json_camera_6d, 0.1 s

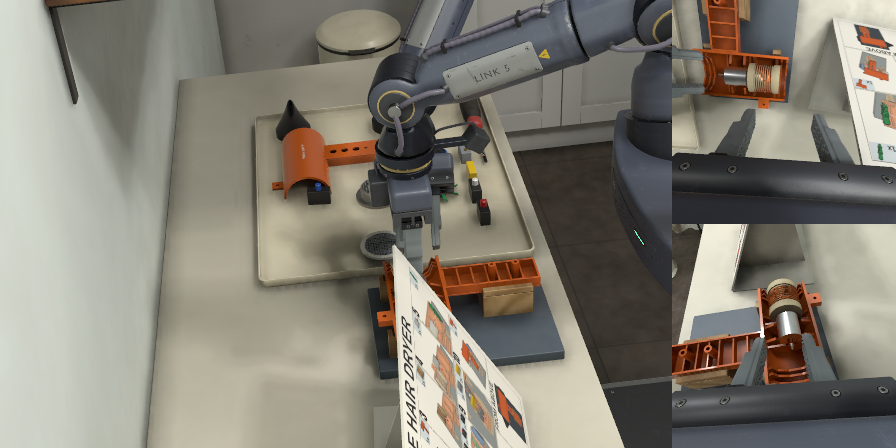R 114 23 1561, 4 95 -31, -100 6 7, 38. L 93 29 1397, 9 81 58, 7 58 -81, 60. Base. Camera 1810, -9 -81 -58
{"right": {"position": [0.114, 0.023, 1.561], "rotation": [-0.082, -0.304, -0.949, -0.996, 0.062, 0.067], "gripper": 0.038}, "left": {"position": [0.093, 0.029, 1.397], "rotation": [0.994, -0.112, 0.007, 0.071, 0.578, -0.813], "gripper": 0.060}, "base": [0.000, 0.000, 0.000]}

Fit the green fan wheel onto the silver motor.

{"right": {"position": [0.121, 0.008, 1.596], "rotation": [-0.118, -0.148, -0.982, -0.993, 0.025, 0.116], "gripper": 0.068}, "left": {"position": [0.093, 0.030, 1.397], "rotation": [0.994, -0.111, 0.008, 0.071, 0.579, -0.812], "gripper": 0.060}, "base": [0.000, 0.000, 0.000]}
